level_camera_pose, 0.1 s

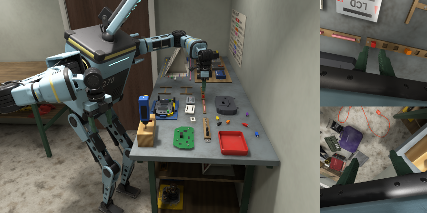R -266 506 863, 1 100 0, 65 0 76, 70. L 247 579 1395, -2 100 0, 12 1 99, 24. Base. Camera 650, -2 44 90, 100 4 0
R434626466501600500565500576070 L562645599498600500512501599024 B500500500

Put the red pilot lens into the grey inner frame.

L562645599499600500512500599024
